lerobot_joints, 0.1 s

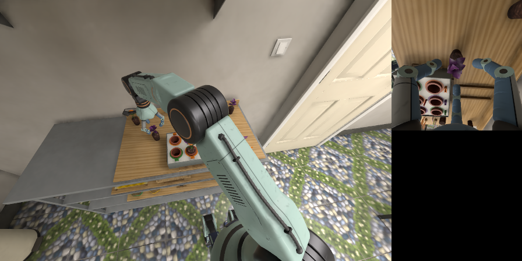R joints -33 45 57 -5 70 60, 525 354 132, 0 1 -100, 91 -42 0, 68, tips 0 -41 147, 37 21 147, -36 21 146. Torso joints 247. Base. Camera 48 198 668, 60 -10 -79, -16 -99 0
{"j1.pos": -33.5, "j2.pos": 45.2, "j3.pos": 57.1, "j4.pos": -5.0, "j5.pos": 70.0, "j6.pos": 59.9, "grip.pos": 48, "thumb_x.pos": 0.0, "thumb_y.pos": -41.4, "thumb_z.pos": 146.7, "index_x.pos": 36.8, "index_y.pos": 21.4, "index_z.pos": 146.6, "middle_x.pos": -36.5, "middle_y.pos": 20.8, "middle_z.pos": 146.5, "t1.pos": 247.2, "forward.pos": 0.0, "left.pos": 0.0, "turn_left.pos": 0.0}

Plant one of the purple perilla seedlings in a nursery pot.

{"j1.pos": -33.3, "j2.pos": 46.8, "j3.pos": 59.5, "j4.pos": -5.2, "j5.pos": 65.9, "j6.pos": 60.1, "grip.pos": 42, "thumb_x.pos": 0.0, "thumb_y.pos": -36.4, "thumb_z.pos": 146.7, "index_x.pos": 32.8, "index_y.pos": 18.4, "index_z.pos": 146.6, "middle_x.pos": -32.5, "middle_y.pos": 18.8, "middle_z.pos": 146.5, "t1.pos": 247.2, "forward.pos": 0.0, "left.pos": 0.1, "turn_left.pos": 0.0}
